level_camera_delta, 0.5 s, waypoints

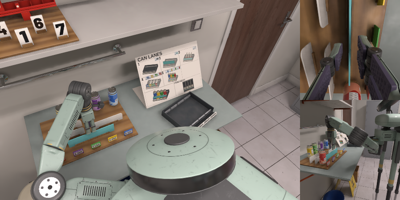R -250 844 618, 0 100 1, 48 1 -88, 24. Base. Camera 948, 3 72 69, 100 -4 0

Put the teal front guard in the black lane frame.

R500556502499500499500 B500500500
